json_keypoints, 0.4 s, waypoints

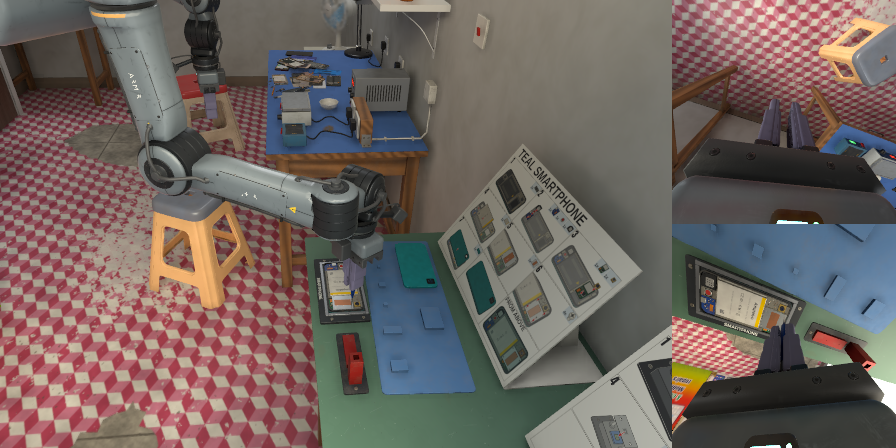R 209 -552 88, 0 1 -100, -31 -95 -1, 7. L 455 70 191, -1 0 -100, 62 79 -1, 15. Base. Camera -405 -906 721, 68 44 -58, 56 -83 3
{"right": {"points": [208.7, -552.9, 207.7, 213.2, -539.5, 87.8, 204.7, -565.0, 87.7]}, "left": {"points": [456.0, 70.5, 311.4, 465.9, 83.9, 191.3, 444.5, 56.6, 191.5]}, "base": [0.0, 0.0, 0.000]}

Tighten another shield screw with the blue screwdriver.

{"right": {"points": [208.1, -552.5, 205.8, 211.8, -543.0, 85.8, 205.6, -562.0, 85.8]}, "left": {"points": [456.0, 70.6, 311.4, 465.9, 84.1, 191.3, 444.5, 56.7, 191.5]}}
